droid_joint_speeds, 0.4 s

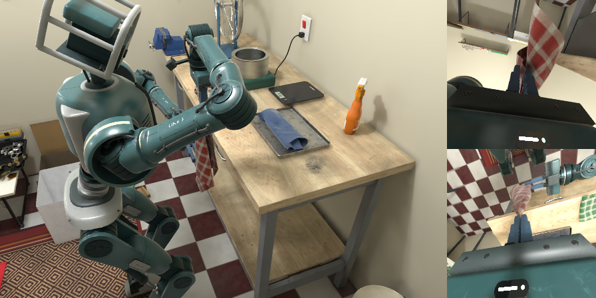R joints 123 25 -84 111 -55 97 -88, 312 -48 1134, 1 0 -100, 4 100 0, 2. L joints 43 55 -82 128 -54 16 -78, 283 -10 899, 1 -98 -21, 100 1 0, 9. Torso joints 360. Base. Camera 68 -913 1647, 26 75 -61, 94 -34 -1

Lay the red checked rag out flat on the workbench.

[0.00, 0.00, 0.00, 0.00, 0.00, 0.00, 0.00, 0.97, 0.00, 0.00, 0.00, 0.00, 0.00, 0.00, 0.00, 1.00, 0.000, 0.000, 0.000, 0.000]
